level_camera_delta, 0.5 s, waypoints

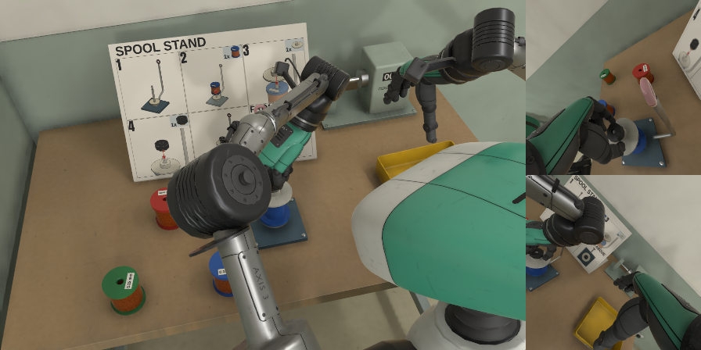R 226 544 656, 0 100 0, -40 0 92, 96, tips 15 -12 123, 21 106 124, 4 106 125, -13 107 122, -28 104 102. L -15 666 626, 1 100 0, 84 -1 55, 22, tips 15 -21 124, 15 -73 126, 6 -43 73, -10 -40 66, -22 -39 60. Base. Camera 795, -3 72 69, 100 5 0

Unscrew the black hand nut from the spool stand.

R500500500 L501499500501571500501t500500500i500501500m500500499r500500500l500500500
